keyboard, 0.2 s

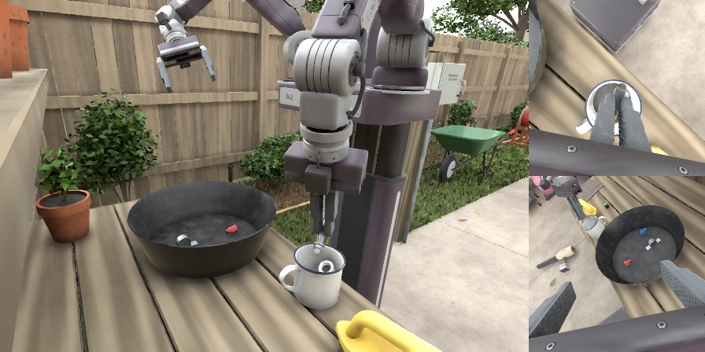R -200 40 850, 36 64 -68, -93 27 -24, 110. L 107 250 444, 12 97 23, 90 0 -45, 8. Camera 386, 1 34 94, 100 -3 0

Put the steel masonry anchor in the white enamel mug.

L> a2 f30 s3 x8
